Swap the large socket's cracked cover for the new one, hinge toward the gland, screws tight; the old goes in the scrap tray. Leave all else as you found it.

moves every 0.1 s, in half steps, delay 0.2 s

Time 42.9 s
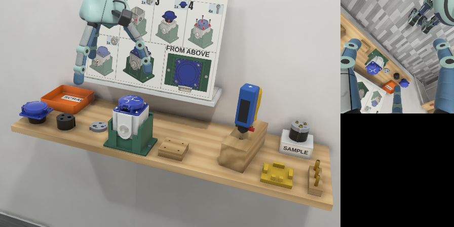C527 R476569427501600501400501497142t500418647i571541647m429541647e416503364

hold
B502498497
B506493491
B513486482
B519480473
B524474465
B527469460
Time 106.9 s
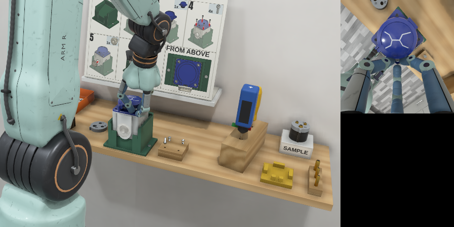C527 R488616474489597521599512497010t500487646i511507646m490506645e463504398

Rt500501500m501499500
Ri499499500
hold
hold
Ri499499500
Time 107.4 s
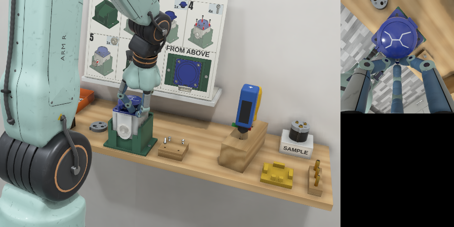C527 R488616473489597521599512497010t500487646i511507645m489506646e463504398

Rt500501500
hold
hold
Rt500499500i501501500m499501500
R499500502
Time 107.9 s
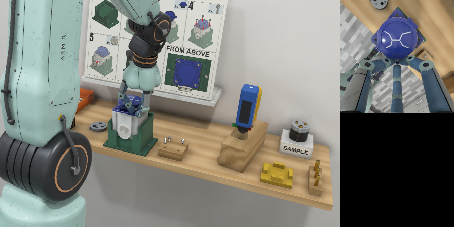C527 R488616473489597521599512497009t500487646i511507646m489506646e463504398

R498500503
Rt500499500
hold
Ri501500500
Rt500501499i499498499m502499499
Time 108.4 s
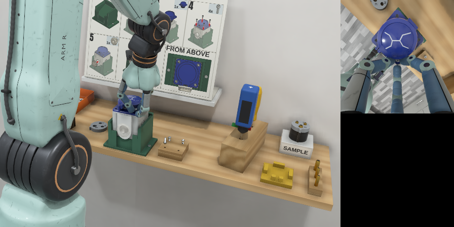C527 R488616474489597521599512497011t500487646i512508646m488507646e463504398

hold
hold
Rt500501500i499499500
hold
hold
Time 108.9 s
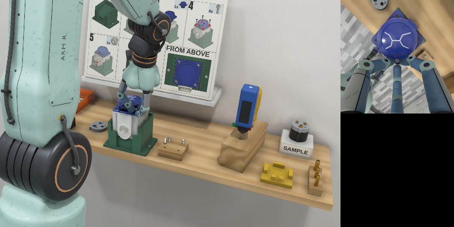C527 R488616474489597521599512497010t500487645i511507645m489506645e463504398

R503500499
R504500498
R503500495
R501500494
hold
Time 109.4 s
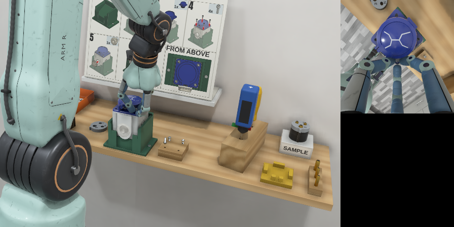C527 R489616474489597521599512497009t500487646i511507646m490506645e463504398

hold
hold
R500496500
R500492500
hold
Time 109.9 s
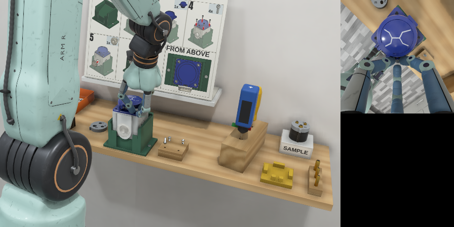C527 R489616473489597521599512497009t500487646i511507646m490506645e463503398

hold
hold
R500490500
R502478501500502500500
R510468499500508500500
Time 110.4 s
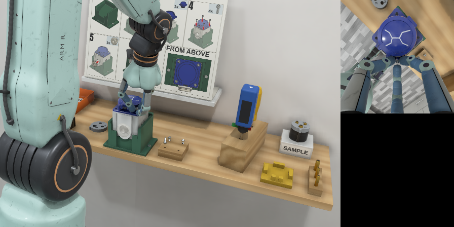C527 R489615473489597521599512497009t500487646i511507646m490506645e462503397

R521470496500518500500
R547506490498538499500
R573548484498558499500
R584570481498568499500
R585574479497570498500
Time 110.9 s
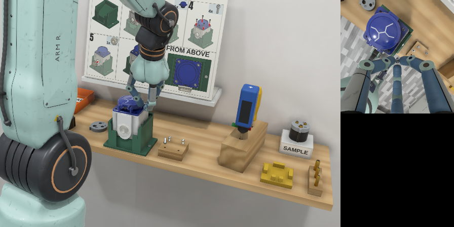C527 R496612471494597523596512476009t500487646i511507646m490506645e461503395

R576572483497564498500
R562570487498552499500
R537560491499530497500
R515546495499512497500
R502526497
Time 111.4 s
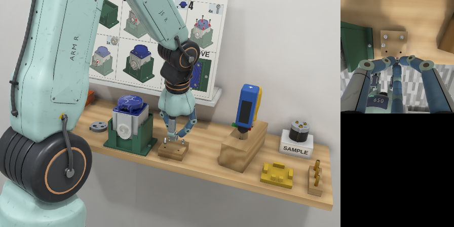C527 R516631467505598521569512429009t500487646i511507646m490506645e471507408

R500510500
hold
R500500500
R500500500
R501504503
R502506508
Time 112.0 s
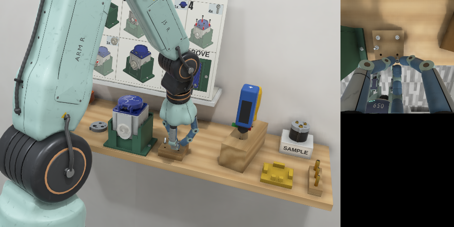C527 R517635467507598521567511427009t500487646i511507646m490506645e475509412

R502508505
R501508503
R500508500
R500506500
R500506500
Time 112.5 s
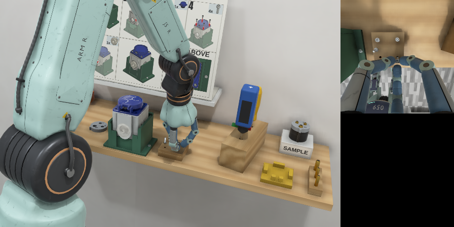C527 R518637468507598521567511427009t500487646i511507646m490506645e476510414

R500506500
hold
Ri499498499
R500500500
hold
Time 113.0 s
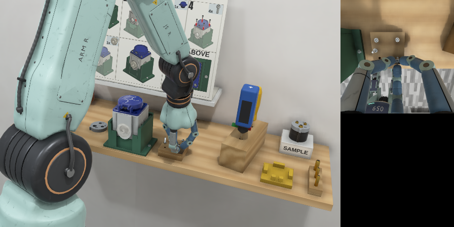C527 R518638468507598521567511427009t500487646i511507646m490506645e476510415

Ri499499500
R500504500
R500506500
Ri499499499
hold
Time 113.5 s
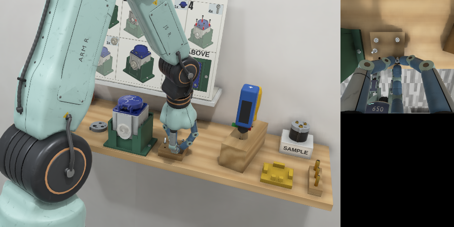C527 R518639468507598521567511427009t500487646i511507646m490506645e477510415

hold
hold
Rt500501500i500500501
Rt500498500i502501500m498501500
Rt500495500i504502500m496502500
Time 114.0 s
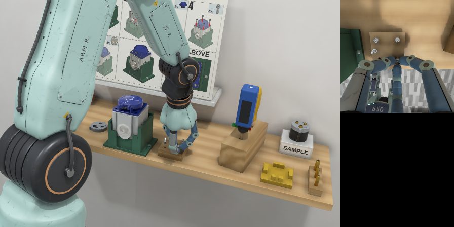C527 R518639468507598521567511427009t500487646i511507646m490506645e477510415

hold
Ri503502500m496502500
Rt500498500i503501500m497502501
Ri502501501
R500498500t500499501m498501502
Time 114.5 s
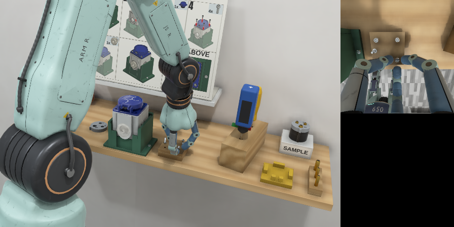C527 R518639468507598521567511427018t500482646i515509646m486508645e477510415

Rm498501501
R500492500
R500484500
R500478500
R500472500500498500500
R494466503501484498500t500495500i504502500m496502500
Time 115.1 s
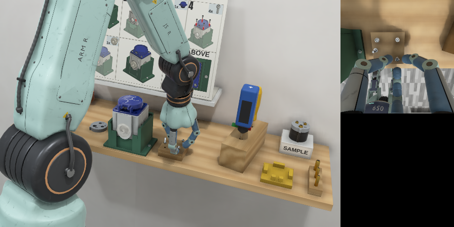C527 R518637468507598521567511427022t500481647i517510647m483510647e476510414

R484462507501458498500
R479460513502438497500t500490500i509505500m491505500
R476458514502430497500m493504500
R473456515502426497500t500491500i509505500m491505500
R473454515505424496500t500492500i507504500m493504500
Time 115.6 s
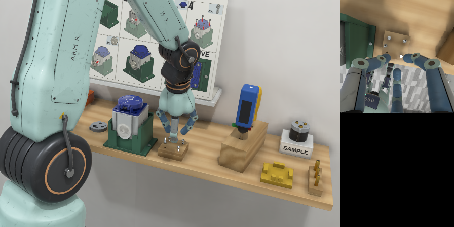C527 R514628470503597523585510448032t500475647i521512647m479512647e471507408

R473454515505424496500t500491500i508505500m492505500
R473456515502424497500t500492500i508504500m493504500
R472460516502424497500t500491500i508505500m492505500
R472464516502426497500t500491500i508505500m492505500
R473468515502426497500t500491500i508505500m492505500
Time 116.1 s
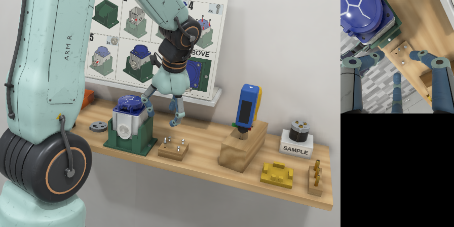C527 R507616473491597523599505515059t500462647i532519647m468519647e468505404

R473472515503426495500t500493500i507504500m493504500
R475476516502426492500
R472478516500426491500
R471482515500424488500
R472488516500426488500
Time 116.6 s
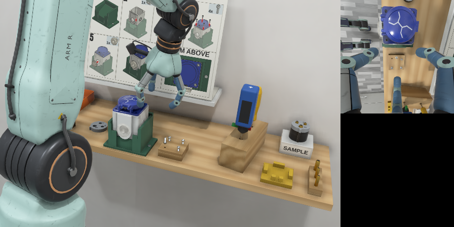C527 R499607477484597515566499576083t500450647i543525647m458525647e467505404

R472492516500428488500
R471494515500426488500
R471496515501426489500
R472496514501426489500
R472496514500428488500
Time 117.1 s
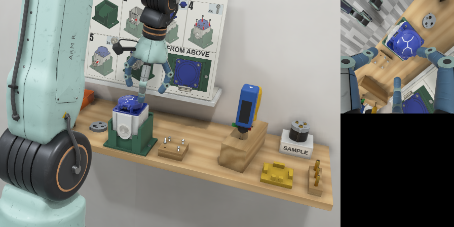C527 R491604481488599504501496600084t500450647i543525647m457525647e466506406

R472496514501430487500
R477498512501440489500
R484498507501458494500
R491498504499476497500
hold
